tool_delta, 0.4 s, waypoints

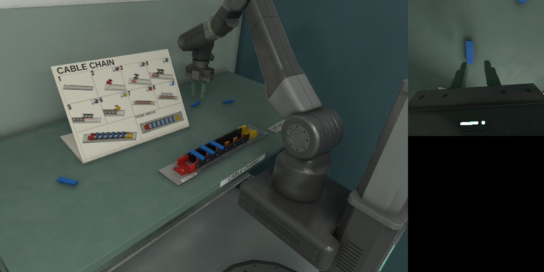R 15 530 1221, -1 100 -2, 91 0 -42, 32. Base. Camera 593, 4 52 86, 100 -8 0

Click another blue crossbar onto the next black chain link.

R518488508500503510500 B501499500
